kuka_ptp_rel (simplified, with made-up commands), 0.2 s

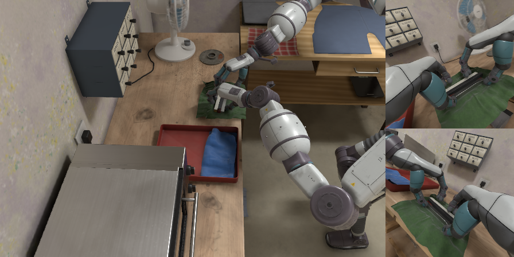R joints 77 65 -75 119 15 -28 69, 693 -170 853, 32 33 -89, 85 32 42, 44, tips 21 26 153, 30 90 155, 6 91 155. L joints 73 35 -67 114 10 -52 64, 716 -74 857, 31 -33 -89, -86 31 -42, 44, tips 21 -26 153, 30 -90 154, 6 -90 154. Torso joints 436. Base. Camera 700 984 1855, 9 -67 -74, -100 -9 -4

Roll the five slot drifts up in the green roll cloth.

R: PTP_REL {A1 -0.10, A2 0.07, A3 0.08, A4 0.21, A5 -0.10, A6 -0.12, A7 0.08}
R: GRIP(57.9)
R: SET_thumb({thumb_x -1.0, thumb_y 0.0, thumb_z 0.2})
L: GRIP(44.0)
